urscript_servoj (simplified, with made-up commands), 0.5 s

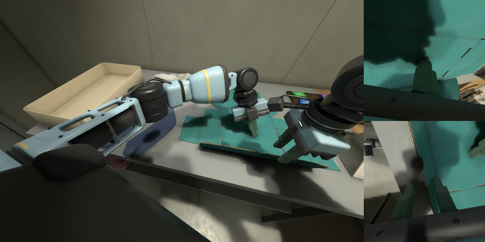R joints 144 31 -100 105 106 -85 -34, 493 -113 894, 0 1 -100, 96 27 0, 35. L joints 115 6 -77 55 106 -78 66, 603 -61 817, -19 -54 -82, 41 -80 44, 0. Torso joints 288. Base. Head 30 47. Camera 217 40 1188, 59 34 -73, 50 -87 0
right: servoj([2.5046, 0.5433, -1.7504, 1.8249, 1.8498, -1.4837, -0.6003])
right: rq_move(175)
left: servoj([2.0004, 0.1017, -1.3376, 0.9546, 1.8503, -1.3621, 1.1540])
left: rq_move(255)
set_torso([0.288])
set_base([0.000, 0.000, 0.0000])
set_head([0.5183, 0.8196])

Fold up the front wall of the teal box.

right: servoj([2.4520, 0.5088, -1.8047, 1.7743, 1.7940, -1.4239, -0.6281])
right: rq_move(218)
left: servoj([1.9907, 0.0906, -1.3481, 0.9427, 1.8464, -1.3667, 1.1516])
left: rq_move(254)
set_torso([0.285])
set_base([0.000, 0.000, 0.0002])
